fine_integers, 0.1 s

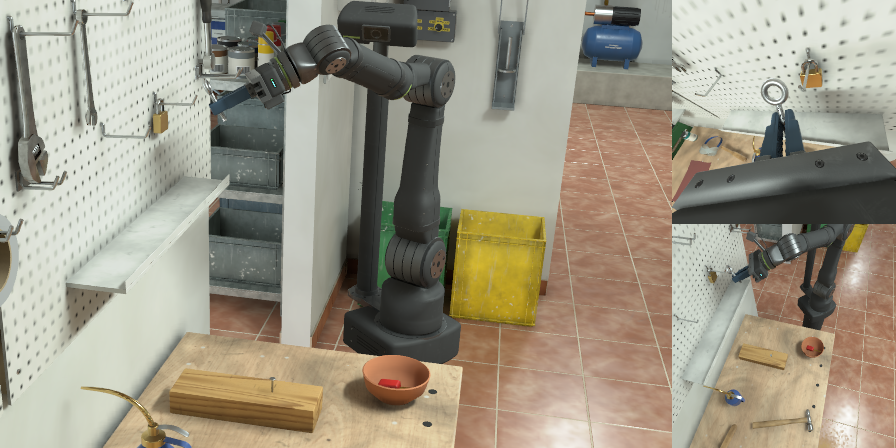R 87 -553 1456, -31 -83 -46, -91 40 -12, 6. Camera 1522 -1299 1862, -76 54 -36, 57 82 4
8670,-55317,145557,11056,-18443,8181,634

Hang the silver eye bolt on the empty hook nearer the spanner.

12556,-58070,146091,11062,-18427,8196,1
